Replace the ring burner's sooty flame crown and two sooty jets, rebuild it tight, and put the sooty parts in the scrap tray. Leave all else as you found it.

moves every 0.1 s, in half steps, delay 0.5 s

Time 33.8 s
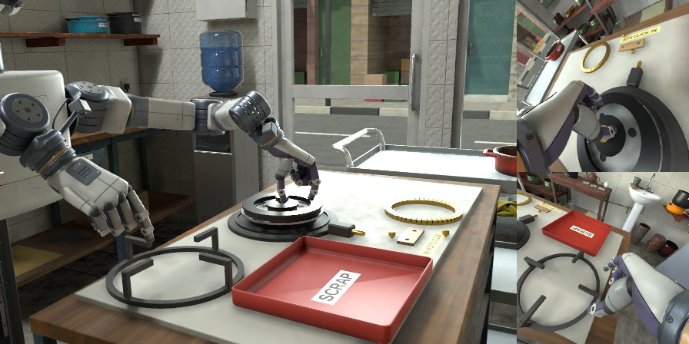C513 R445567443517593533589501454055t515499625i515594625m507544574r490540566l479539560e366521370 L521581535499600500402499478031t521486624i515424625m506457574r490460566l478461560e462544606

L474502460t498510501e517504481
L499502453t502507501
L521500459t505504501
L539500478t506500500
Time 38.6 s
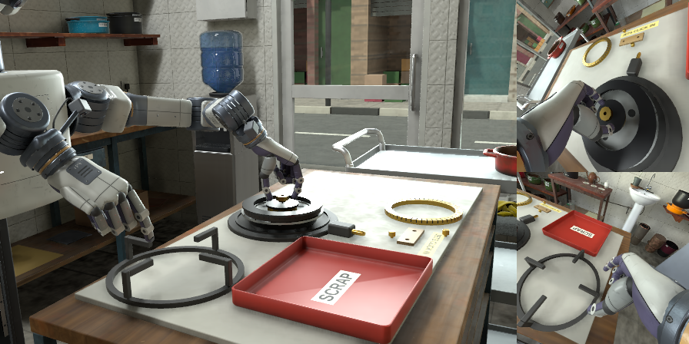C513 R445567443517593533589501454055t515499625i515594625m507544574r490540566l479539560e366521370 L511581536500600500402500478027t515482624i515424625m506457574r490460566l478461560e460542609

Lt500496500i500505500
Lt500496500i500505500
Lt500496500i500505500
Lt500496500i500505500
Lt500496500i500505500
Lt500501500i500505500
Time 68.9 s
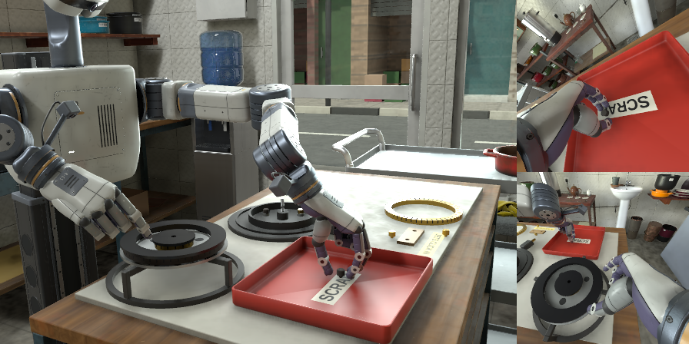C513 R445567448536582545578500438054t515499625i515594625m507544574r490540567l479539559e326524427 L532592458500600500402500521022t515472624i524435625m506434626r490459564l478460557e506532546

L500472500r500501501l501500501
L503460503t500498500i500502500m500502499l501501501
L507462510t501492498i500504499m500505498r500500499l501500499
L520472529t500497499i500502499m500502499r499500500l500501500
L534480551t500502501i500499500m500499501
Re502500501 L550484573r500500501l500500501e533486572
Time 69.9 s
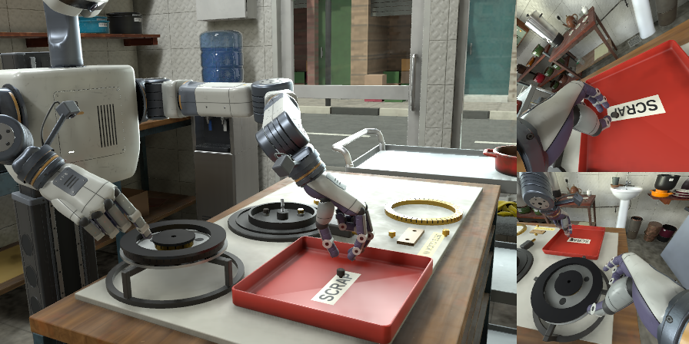C513 R445567448536582545578500438054t515499625i515594625m507544574r490540567l479539559e326524427 L536584463500600500402500521016t515468623i524437625m506437625r490460566l479461559e509528552

L569510599e516504591
L566514596e510504584
L563514590
L551516576
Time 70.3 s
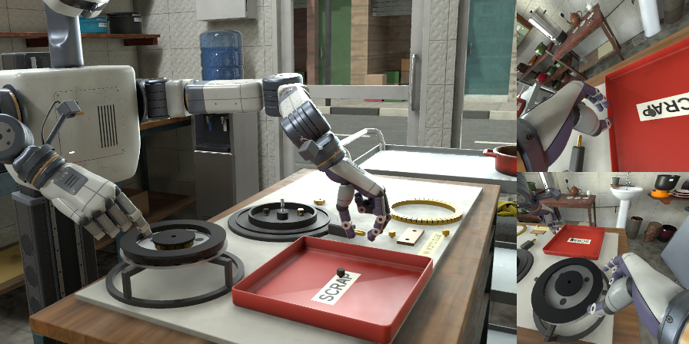C513 R445567448536582545578500438054t515499625i515594625m507544574r490540567l479539559e326525427 L548583480500600500402500521021t515471625i524436625m506436626r490460566l479461560e515526569

L539516555
L523512532
L511504514
hold
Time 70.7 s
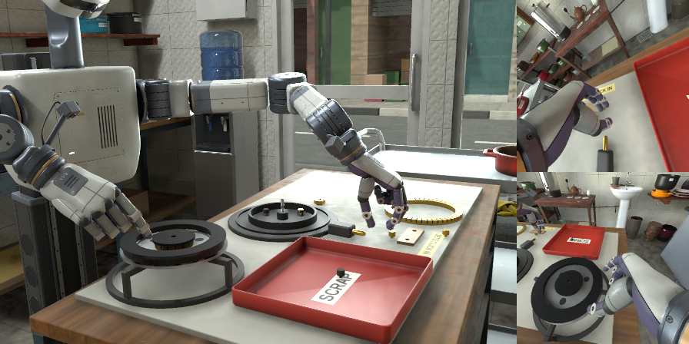C513 R445567448536582545578500438054t515499625i515594625m507544574r490540567l479539559e326525427 L561585499500600500402500521021t515471625i524436625m506436626r490460566l479461560e517527585

hold
hold
hold
hold
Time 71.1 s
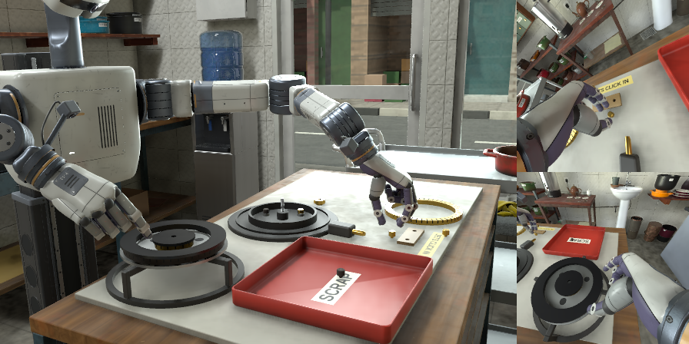C513 R445567448536582545578500438054t515499625i515594625m507544574r490540567l479539559e326525427 L567587507500600500402500521021t515471625i524436625m506436626r490460566l479461560e517529592

hold
L499512497
L499524497498502499500
L499532497
L500528500
L500518500
hold
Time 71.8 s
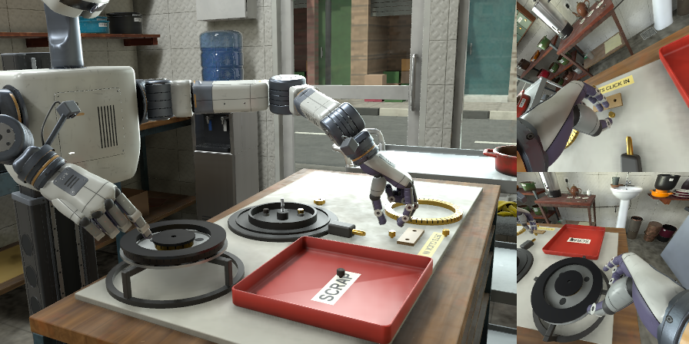C513 R445567448536582545578500438054t515499625i515594625m507544574r490540567l479539559e326525427 L567587507500600500402500521021t515471625i524436625m506436626r490460566l479461560e517529592

hold
Lt500494500i500504501m500506500
hold
Lt500494500i500505500m500506500
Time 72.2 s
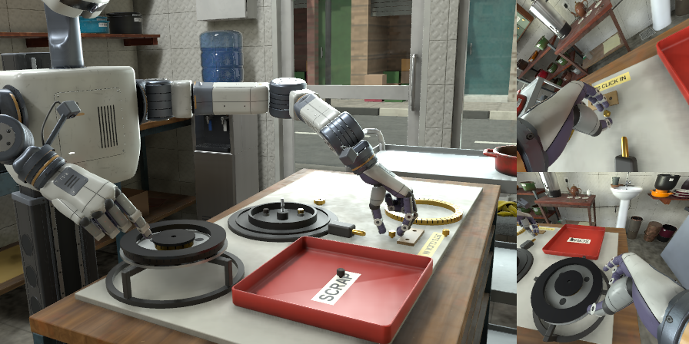C513 R445567448536582545578500438054t515499625i515594625m507544574r490540567l479539559e326525427 L567592506500600500402501522020t515471625i524436625m506436626r490460566l479461560e517531592

Lt500494500i500508499m500506500
Lt500495500i500508499m500506500
Lt500498499i500502499m500501499
Lt501492497i499502499m500502498r500500499l500500499
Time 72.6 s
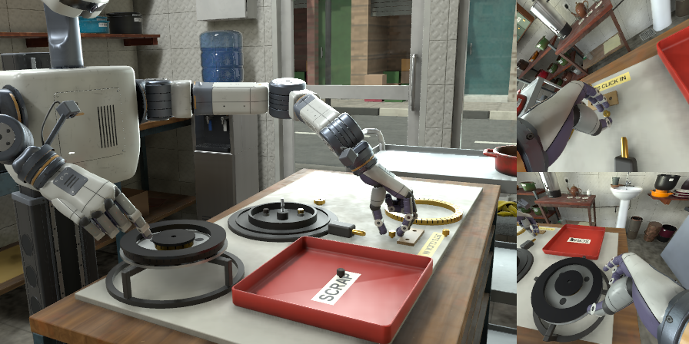C513 R445567448536582545578500438054t515499625i515594625m507544574r490540567l479539559e326525427 L567592506501600499402501522014t515467625i524437626m506440626r490460566l479461560e517531592

Lt501486495i499504498m500505497r500500497l500500497
Lt502484494i498507497m500507496l501500497
Lt502486495r500500497
Li498508497r500500497l501499498
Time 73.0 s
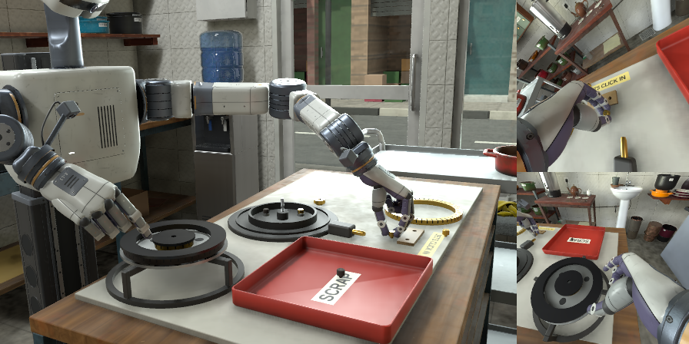C513 R445567448536582545578500438054t515499625i515594625m507544574r490540567l479539559e326525427 L566593506500600500402501522007t515465625i524443626m506444626r490460566l479461560e517531591

Lr500500497l501500498
Lr500500497l500500498
Lt501486495r500500497l500500498
L500490500
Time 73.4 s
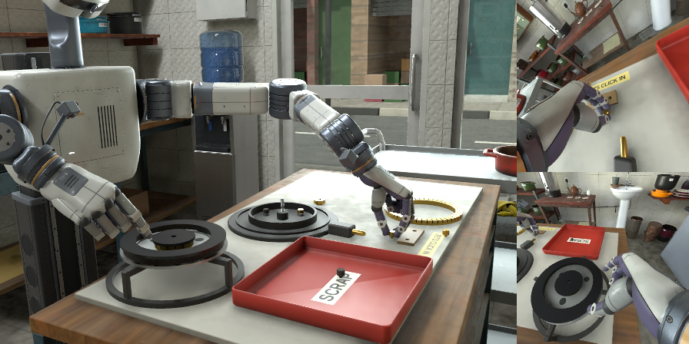C513 R445567448536582545578500438054t515499625i515594625m507544574r490540567l479539559e326525427 L566593506500600500402500522005t515463624i524441625m506444625r490460563l479461557e517531591

L500474500r500499497l500499498
L497464501e503482503
L492466503e499480506
L474472508m499506497r499499499l500499499e499482517
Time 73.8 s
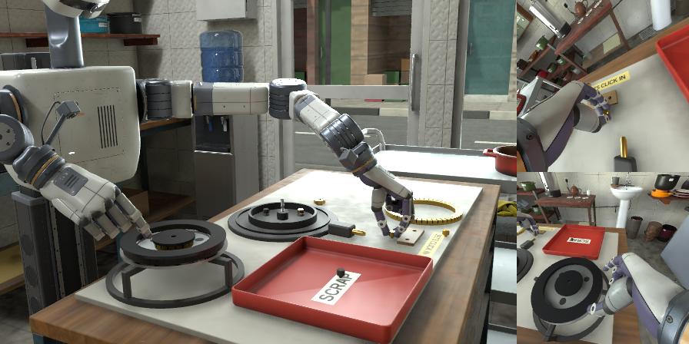C513 R445567448536582545578500438054t515499625i515594625m507544574r490540567l479539559e326525427 L566593506500600500402500522005t516463624i524442625m506444625r490460560l479460554e517531591

L451478515e498488528
L426480524e497490540
L408484529r500498499e495492544
L397486533e494494541
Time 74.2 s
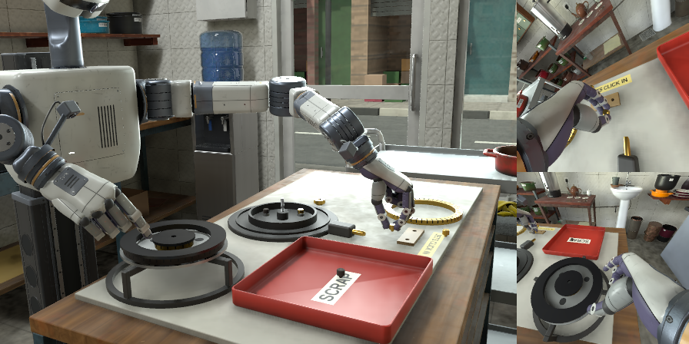C513 R445567448536582545578500438054t515499625i515594625m507544574r490540567l479539559e326525427 L566588507500600500402501522005t516463624i524442625m506444625r490459557l479459552e517529592

L393492533e493492539
L393496533
L393500533
L394498531
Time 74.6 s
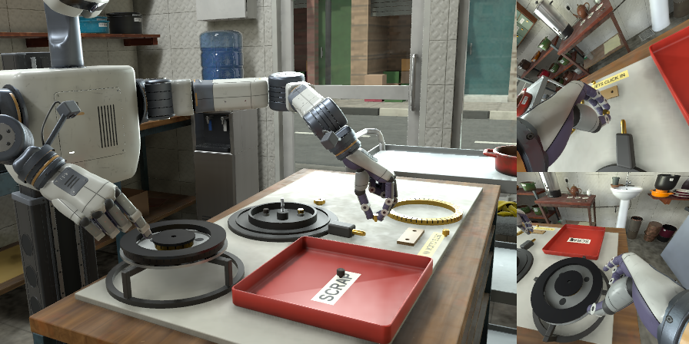C513 R445567448536582545578500438054t515499625i515594625m507544574r490540567l479539559e326524427 L554584510501600499402501522005t515463624i524442625m505444625r490458556l478459551e517527599

L397500533
L406502528
L426506524
L444510517e501498494
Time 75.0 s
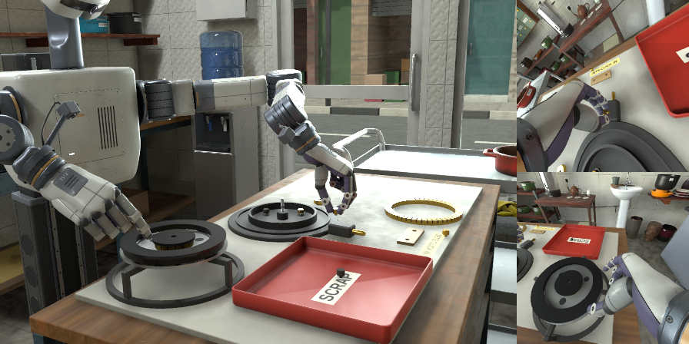C513 R445567448536582545578500438054t515499625i515594625m507544574r490540567l479539559e326525427 L533582517501600499402501522005t515463624i524442625m505444625r490457556l478459551e516526606

L457516512
L473516507
L485512504
hold
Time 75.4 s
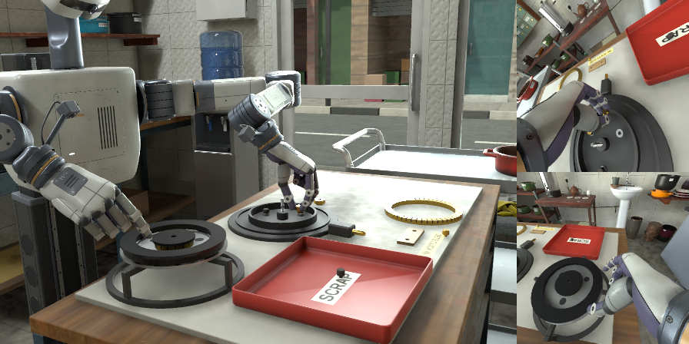C513 R445567448536582545578500438054t515499625i515594625m507544574r490540567l479539559e326525427 L515583522501600499402501522005t515463624i524442625m505444625r490457556l478459551e515527608

L500500500
hold
hold
hold
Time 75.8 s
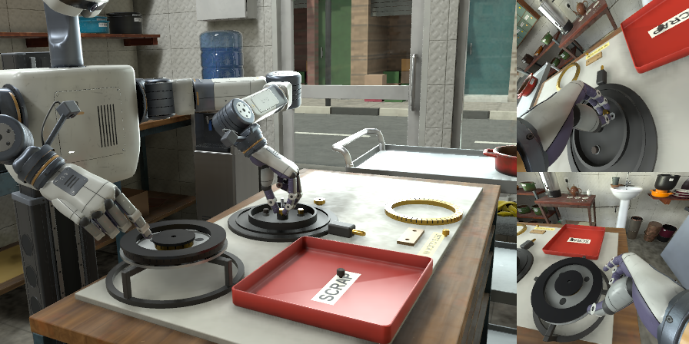C513 R445567448536582545578500438054t515499625i515594625m507544574r490540567l479539559e326525427 L509585524500600500402501522005t515463624i524442625m505444625r490457556l478459551e516527607

hold
L500508500t502480492i498512496m500509496
L500516500t502476490i498514495m500511495
L500520500
L500520500t503476490
L500516500
L500514500
L500514500
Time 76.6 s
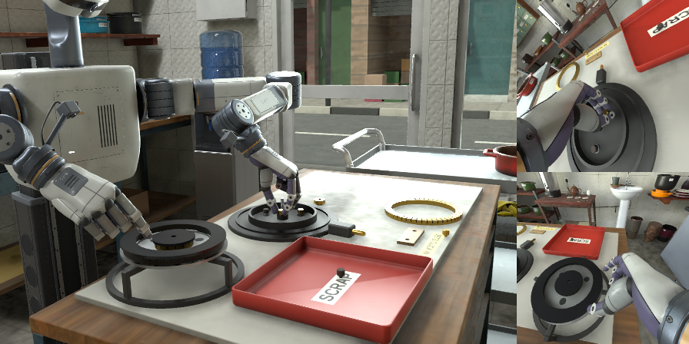C513 R445567448536582545578500438054t515499625i515594625m507544574r490540567l479539559e326525427 L509586524500600500402500522004t515462624i524442625m506444625r490457556l478459551e516528607

L500518500
L502522501t504477490i496514494
L502524501
hold
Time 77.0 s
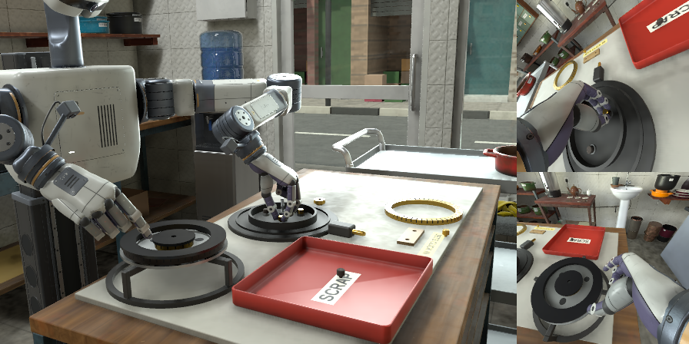C513 R445567448536582545578500438054t515499625i515594625m507544574r490540567l479539559e326524427 L509589524500600500402501522003t514461624i525442625m506445625r490457556l478459551e516529607

hold
Li497512496
hold
hold
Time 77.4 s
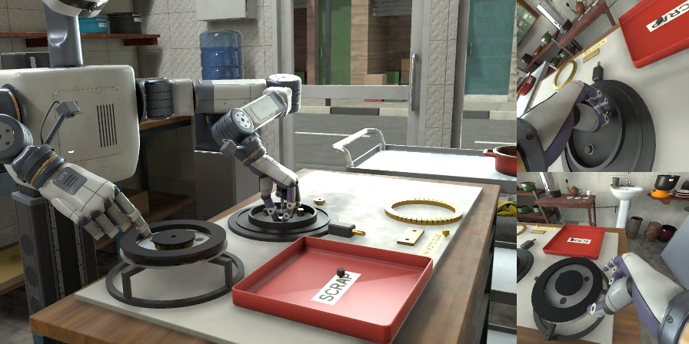C513 R444567448536582545578500438054t515499625i515594625m507544574r490540567l479539559e326524427 L509590524501600499402501522003t514462624i525443625m506445624r490457556l478459551e516530607

L499508502
L499500502
L499496502
L499492502
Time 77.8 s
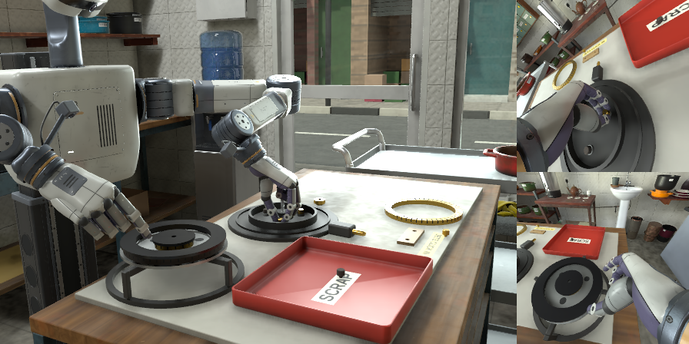C513 R444567448536582545578500438054t515499625i515594625m507544574r490540567l479539559e326525427 L509591524501600499402501522003t514462624i524443625m506446624r490457556l478459551e516530607

L499492502
Lt503477490i497514494m499511494
hold
L500494500
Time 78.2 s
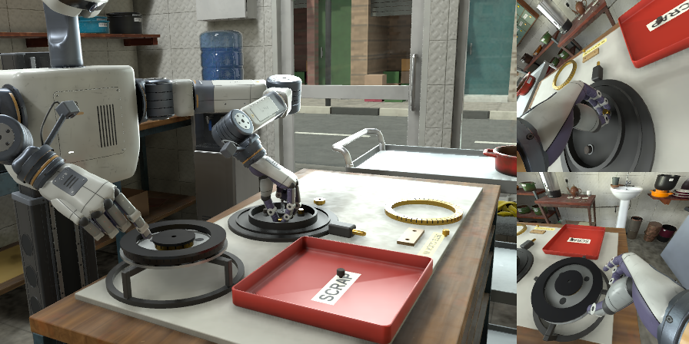C513 R445567448536582545578500438054t515499625i515594625m507544574r490540567l479539559e326525427 L509590524501600500402501522003t514462624i524442626m506445624r490457556l478459551e516530607

Lm501507496
L501496498t501489496i497508497m500500501
L501500498t500501500i500501500m500495503
Lt499503500i500499500m499493503
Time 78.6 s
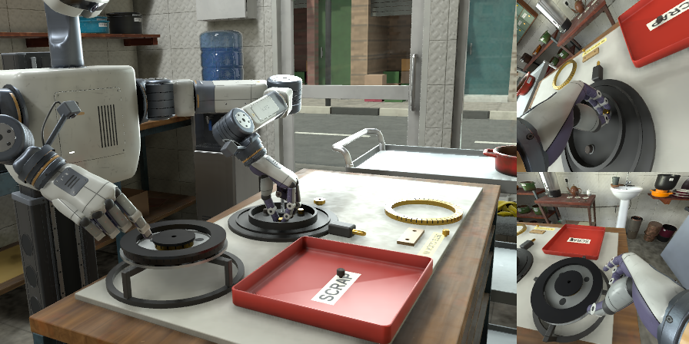C513 R445567448536582545578500438054t515499625i515594625m507544574r490540567l479539559e326525427 L509590524500600500402500522003t514461624i525442626m505445625r490457556l478459551e516530607

L501502498t500505500i500497500m500490503
Lt500508500i499494499m500485503r500501502l500501502
Lm501482505r500500504l500501504
Li498498499m501481505r500501504l500501503
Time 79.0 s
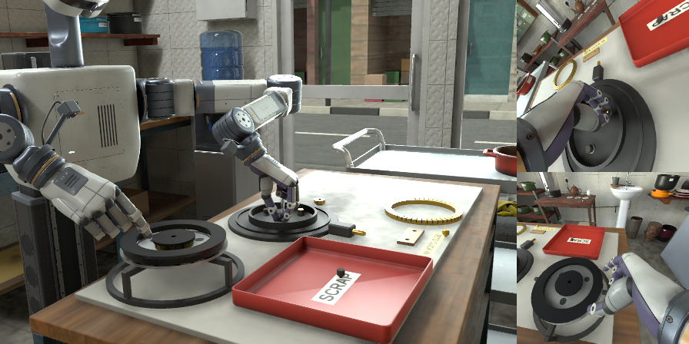C513 R445567448536582545578500438054t515499625i515594625m507544574r490540567l479539559e326524427 L509590525500600500402500522000t515461624i525440626m505453621r490457556l478459551e516530607

Lt500502501m501492502r500503504l501501505
Li499501500m501500500r500503504
Li500501500m500504499r500502504l501501504
Lm500503500r500500502l500500502
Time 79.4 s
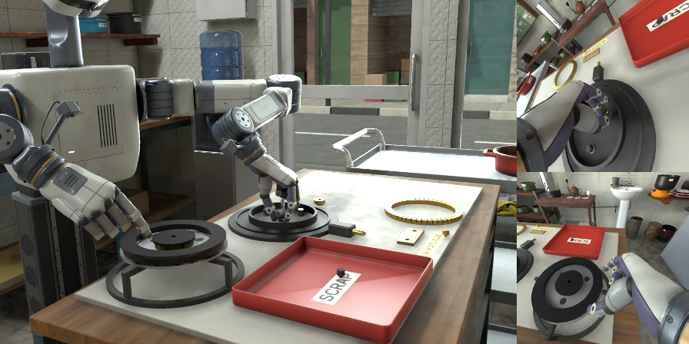C513 R445567448536582545578500438054t515499625i515594625m507544574r490540567l479539559e326524427 L509590525501600499402501522013t515467624i525436626m505444622r490457557l478459552e516530607

Lt500494500i500505500m500505500r500499503
L497500501
Lt500494500i500505500m500505500
L497500501t500495500i500501500m500505500
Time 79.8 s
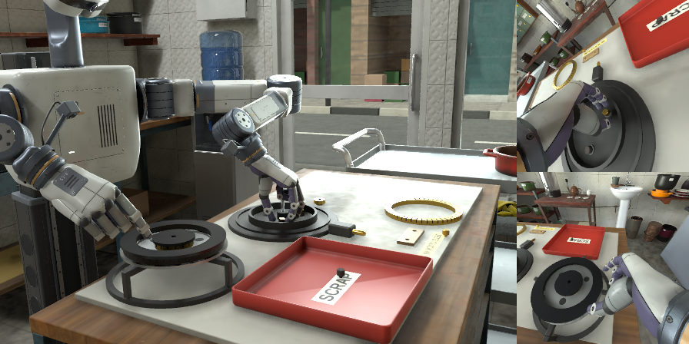C513 R445567448536582545578500438054t515499625i515594625m507544574r490540567l479539559e326525427 L509590524500600500402500522022t515471625i524435625m506433625r490460563l479461558e516530607

L499504502t500495500i499500500m500505500
L499508502t500495500m500501500
L499512502t501496499i499504499m500502499
L500512500t501489496i499509498m500505498r500500498l501500498
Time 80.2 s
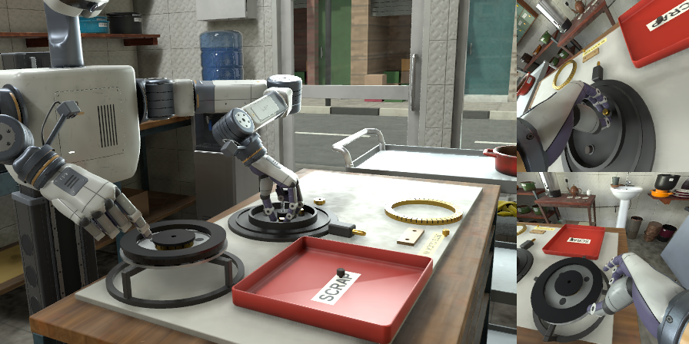C513 R445567448536582545578500438054t515499625i515594625m507544574r490540567l479539559e326524427 L509590524500600500402500522013t515466625i524438626m506438625r490460566l478461559e516530607

L500512500t502483493i499512496m500509496r500500497
Lt502481492i498512496m499509496r500500497l501500497
Lr500500497
Lr500500497l500500498
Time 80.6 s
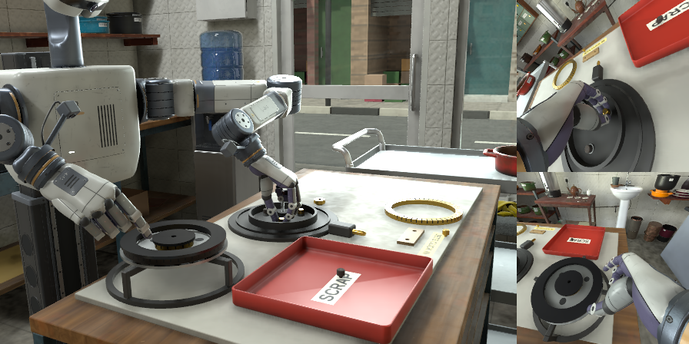C513 R445567448536582545578500438054t515499625i515594625m507544574r490540567l479539559e326524427 L509591525500600500402500522007t515462625i523438626m506441626r490460566l478461559e516530607

Lr500500497l500500498
L500508500
L500504500r500500497l500499498e501492494
L500500500t503486495i499508497m500507497e501490498
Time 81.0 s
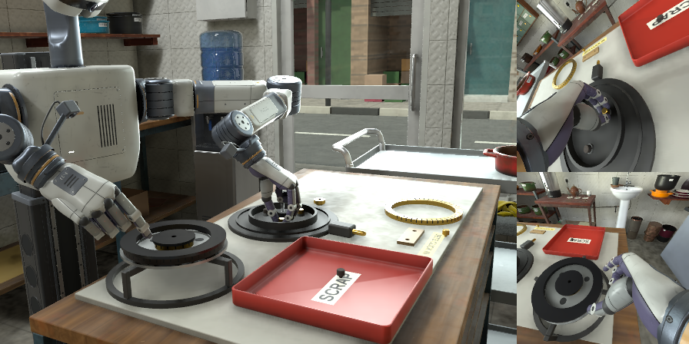C513 R445567448536582545578500438054t515499625i515594625m507544574r490540567l479539559e326524427 L509591525501600499402501522004t514461624i524440626m506442625r490460563l479460556e516531607

Lt501495498i500503499m500502499r500499500l501500500
Lt500501500i500499500m500499500r500500502l500501501
Lt500503500i499497500m500496500
Lt500505500i499495500m500494500
Lt501509500i500494500m500493500r500500502l500500502
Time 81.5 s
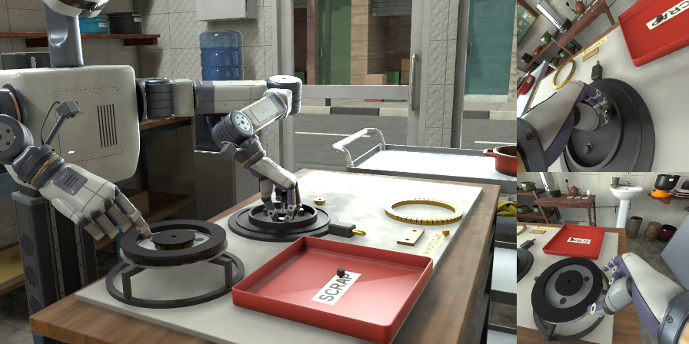C513 R445567448536582545578500438054t515499625i515594625m507544574r490540567l479539559e326525427 L509591525501600499402501522004t514460624i524440626m505442625r490460559l479460554e516530607

Lt501507500i500497500m501496500r500499503
Li500502500m501499500r500499503
Lr500500502l500500502
Lr499500502
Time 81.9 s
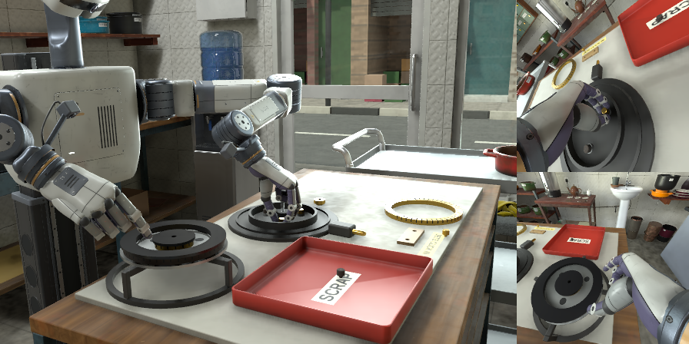C513 R445567448536582545578500438054t515499625i515594625m507544574r490540567l479539559e326525427 L509591525500600500402500522010t514463624i524437626m505440625r490460560l478461554e516530607

Ll500500502
Lr500500502
Ll501500501
Ll501500501
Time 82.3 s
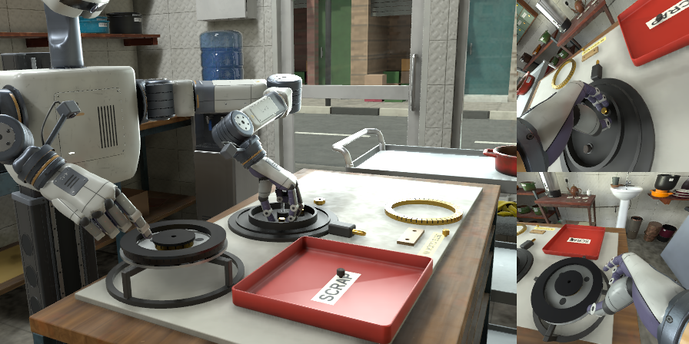C513 R445567448536582545578500438054t515499625i515594625m507544574r490540567l479539559e326525427 L509591525500600500402500522021t515470624i523434626m506435625r491459563l478460556e516530607

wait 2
L500480500
L500460500
L497454503
L495462506500504500500
L496474509500514500500
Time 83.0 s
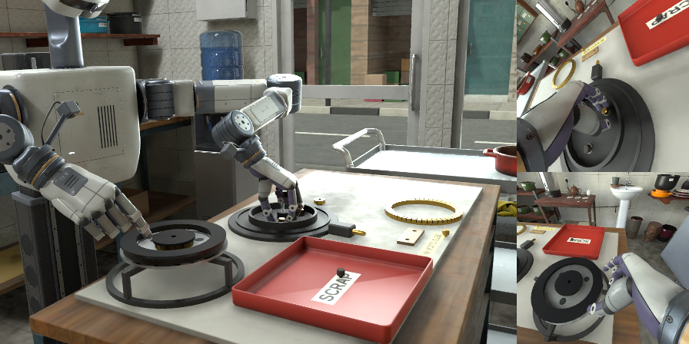C513 R445567448536582545578500438054t515499625i515594625m507544574r490540567l479539559e326525427 L509591525500600500402500522020t515470624i523436626m506436625r490459566l479461559e516529607

L498482510500526500500
L496486514500536500500
L495486515500540500500
L495484515500542500500
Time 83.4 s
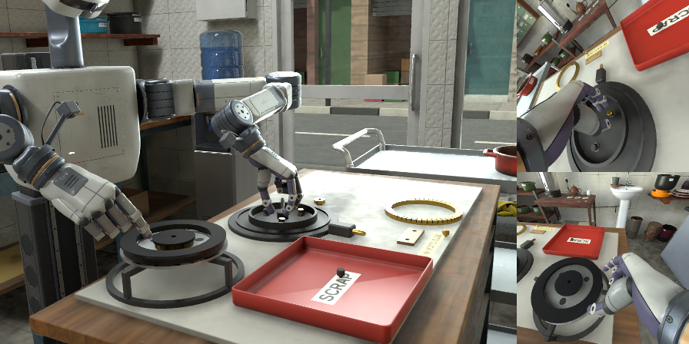C513 R445567448536582545578500438054t515499625i515594625m507544574r490540567l479539559e326525427 L508584525500600500403501523020t515470624i523436626m506436625r490459566l479461559e515527608

L493484515500542500500
L493484516500542500500
L492486518500542500500
L494488519500542500500
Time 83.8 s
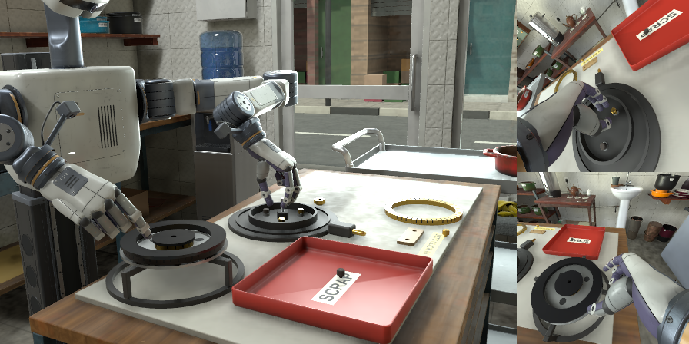C513 R445567448536582545578500438054t515499625i515594625m507544574r490540567l479539559e326525427 L508581527500600500410500543020t515470624i523436626m506436625r490459566l479461559e513526617

L494488517500542500500
L494490517499542502500
L494494517499540502500
L494496519500540500500
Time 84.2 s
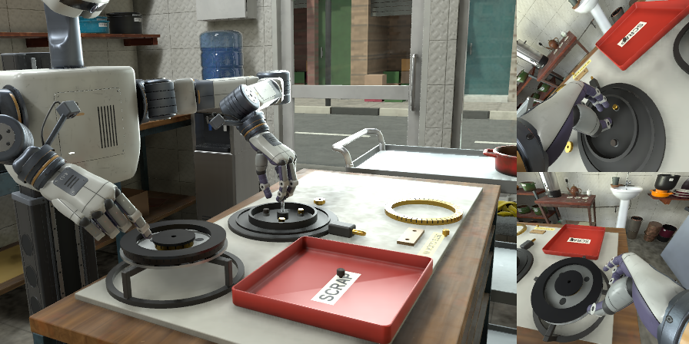C513 R445567448536582545578500438054t515499625i515594625m507544574r490540567l479539559e326525427 L506578530500600500425500566020t515470624i523436626m506436625r490459566l479461559e508527629

L492498518500542500500
L492500518502542501500
L494504517500542500500
L495506515500542500500
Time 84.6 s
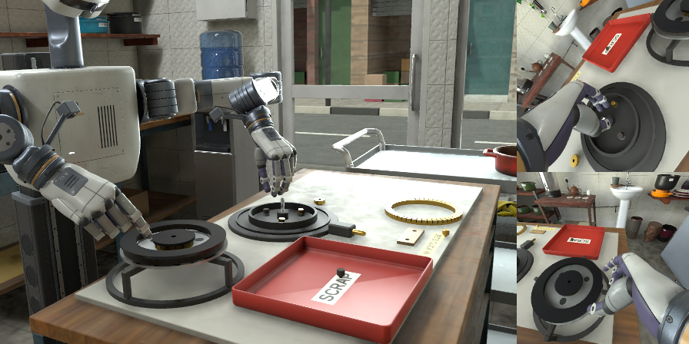C513 R445567448536582545578500438054t515499625i515594625m507544574r490540567l479539559e326525427 L505576534500600500446500584020t515470624i523436626m506436625r490459566l479461559e502528638

L495508515500542500500
L494516517500542500500
L492526518500542500500
L494532519500540500500
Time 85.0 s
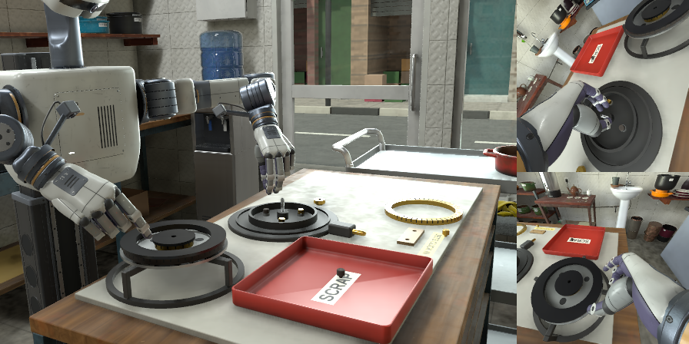C513 R445567448536582545578500438054t515499625i515594625m507544574r490540567l479539559e326525427 L504576537500600500471500596020t515470624i523436626m506436625r490459566l479461559e498528644

L493534516500538500500
L496530514500530500500
L496522509500522500500
L498510505
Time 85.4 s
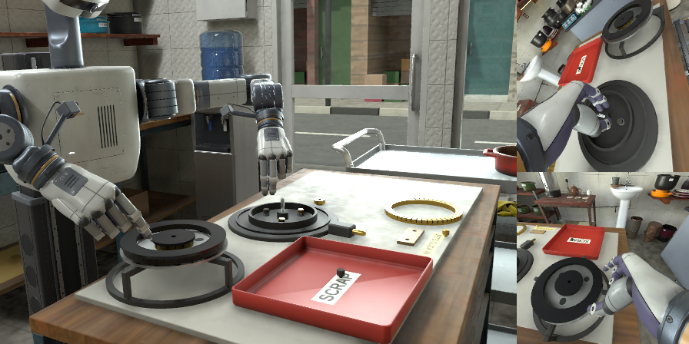C513 R445567448536582545578500438054t515499625i515594625m507544574r490540567l479539559e326525427 L502579541500600500498500600020t515470624i523436626m506436625r490459566l479461559e496529646

hold
hold
L500500500
hold
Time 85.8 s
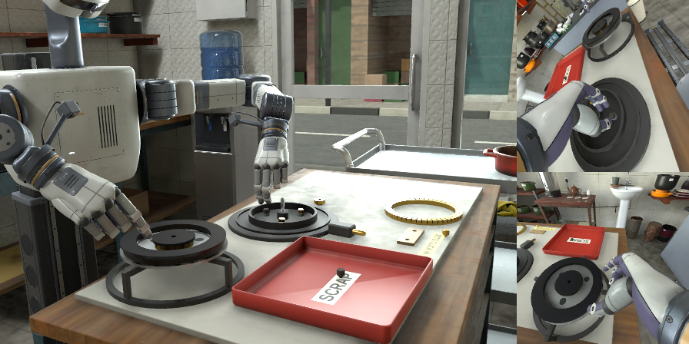C513 R445567448536582545578500438054t515499625i515594625m507544574r490540567l479539559e326525427 L501584543500600500519500598020t515470624i523436626m506436625r490459566l479461559e495530647

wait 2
L503516499500502500500
L503530497
L503536497502502501500
L503532499
L502520501
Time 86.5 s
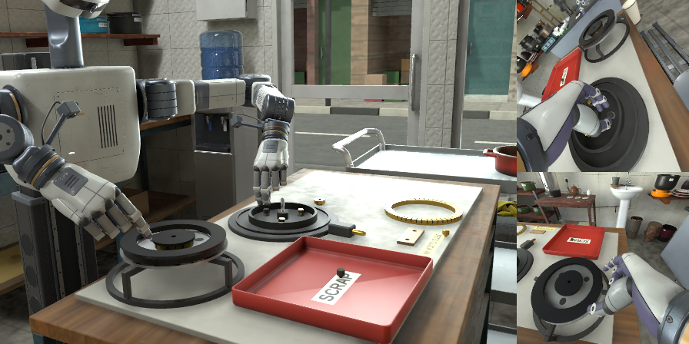C513 R445567448536582545578500438054t515499625i515594625m507544574r490540567l479539559e326525427 L501585544500600500520500598020t515470624i523436626m506436625r490459566l479461559e495530647

hold
hold
L500502500t500496500i500506499m500504500
Li500506499
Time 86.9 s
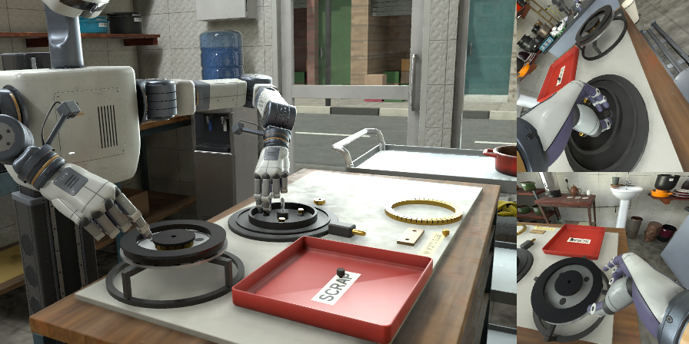C513 R445567448536582545578500438054t515499625i515594625m507544574r490540567l479539559e326525427 L502590543500600501522499598020t515470624i523436626m506436625r490459566l479461559e496530646

Li500505500m500505500
Lt500496500i500499500m500505500
Lm500505500
Lt500497500m500505500
Lt501500500i500501500m500501500
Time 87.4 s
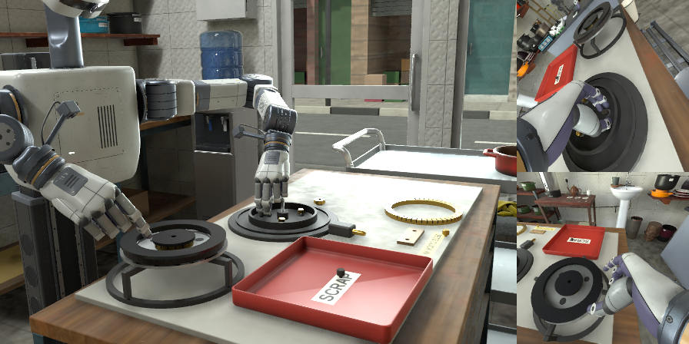C513 R445567448536582545578500438054t515499625i515594625m507544574r490540567l479539559e326525427 L502592543500600500522500598016t515469624i524439625m506438625r490459566l479461559e496530645

Lt501491497i499505499m500504498r500500498l500500499
Lt502482493i499509497m499508495r500500497l500500497
Lt502477491i498511496m499511494
Lt502479491r500500497l501500498
